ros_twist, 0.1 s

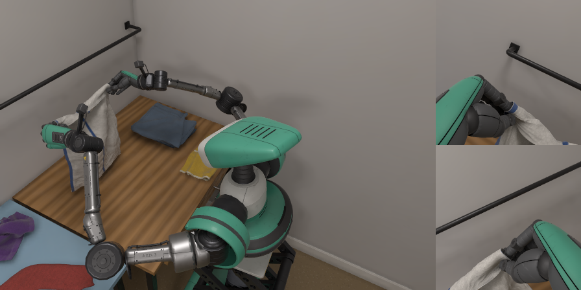R 686 -134 1246, 60 62 -50, 76 -63 12, 0, tips 16 43 124, 22 52 126, 3 44 124, -12 47 121, -28 49 109. L 686 129 1241, 61 -64 -47, -77 -62 -15, 0, tips 13 -45 124, 22 -52 126, 5 -51 125, -12 -47 122, -28 -49 109. Base. Camera -87 674 1952, 25 -69 -67, -91 -41 9

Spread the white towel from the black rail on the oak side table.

right_twist: {linear: {x: 0.082, y: 0.000, z: 0.152}, angular: {x: -0.06, y: 0.04, z: 0.02}}
right_gripper: {position: 0.000}
right_thumb: {thumb_x: 0.000, thumb_y: 0.000, thumb_z: 0.000}
right_index: {index_x: 0.000, index_y: 0.000, index_z: 0.000}
right_middle: {middle_x: 0.000, middle_y: 0.000, middle_z: 0.000}
right_ring: {ring_x: 0.000, ring_y: 0.000, ring_z: 0.000}
right_little: {little_x: 0.000, little_y: 0.000, little_z: 0.000}
left_twist: {linear: {x: 0.082, y: -0.001, z: 0.150}, angular: {x: 0.03, y: 0.04, z: -0.01}}
left_gripper: {position: 0.000}
left_thumb: {thumb_x: 0.000, thumb_y: 0.000, thumb_z: 0.000}
left_index: {index_x: 0.000, index_y: 0.000, index_z: 0.000}
left_middle: {middle_x: 0.000, middle_y: 0.000, middle_z: 0.000}
left_ring: {ring_x: 0.000, ring_y: 0.000, ring_z: 0.000}
left_little: {little_x: 0.000, little_y: 0.000, little_z: 0.000}
cmd_vel: {linear: {x: 0.000, y: 0.000}, angular: {z: 0.00}}
